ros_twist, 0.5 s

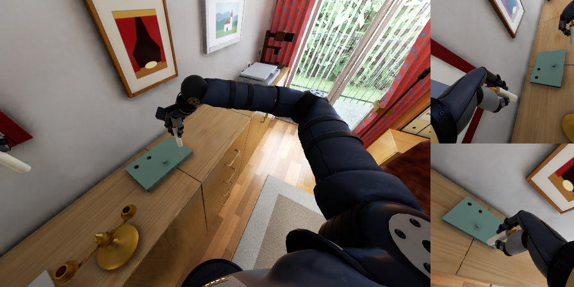R 580 -58 229, 1 0 -100, 87 50 1, 12, tips 15 32 124, 23 60 126, 6 60 125, -10 43 56, -22 42 51. L 494 309 372, 12 -3 -99, -96 25 -12, 12, tips 15 -32 124, 24 -59 126, 6 -59 125, -10 -43 56, -22 -42 51. Base. Camera 144 -32 593, 64 -28 -72, -39 -92 0

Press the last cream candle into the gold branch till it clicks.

right_twist: {linear: {x: -0.049, y: -0.130, z: 0.044}, angular: {x: 0.00, y: 0.00, z: 0.30}}
right_gripper: {position: 0.000}
right_thumb: {thumb_x: 0.001, thumb_y: 0.007, thumb_z: -0.002}
right_index: {index_x: -0.001, index_y: -0.005, index_z: -0.002}
right_middle: {middle_x: 0.000, middle_y: -0.002, middle_z: -0.002}
right_ring: {ring_x: 0.000, ring_y: 0.000, ring_z: 0.000}
right_little: {little_x: 0.000, little_y: 0.000, little_z: 0.000}
left_twist: {linear: {x: 0.000, y: -0.001, z: 0.000}, angular: {x: 0.00, y: 0.00, z: 0.00}}
left_gripper: {position: 0.000}
left_thumb: {thumb_x: 0.000, thumb_y: 0.000, thumb_z: 0.000}
left_index: {index_x: 0.000, index_y: 0.000, index_z: 0.000}
left_middle: {middle_x: 0.000, middle_y: 0.000, middle_z: 0.000}
left_ring: {ring_x: 0.000, ring_y: 0.000, ring_z: 0.000}
left_little: {little_x: 0.000, little_y: 0.000, little_z: 0.000}
cmd_vel: {linear: {x: 0.000, y: 0.000}, angular: {z: 0.000}}
